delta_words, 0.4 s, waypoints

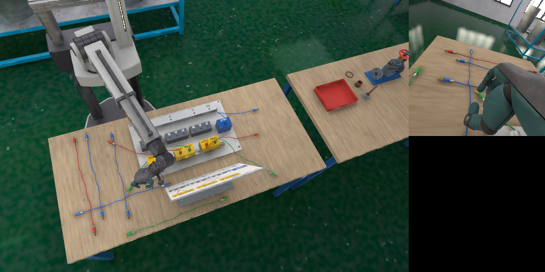R -188 1364 353, -1 94 -33, -100 -2 -3, 9, tips 18 28 104, 18 67 105, 6 36 87, -8 31 78, -18 32 70. Base. Camera 2276, 8 90 43, 100 -9 0

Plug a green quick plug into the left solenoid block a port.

R left 70 down 63 away 22 tipnear 1 cw 25 open 1t500500500i500500500m500500500r500500499l500500500 B500500500
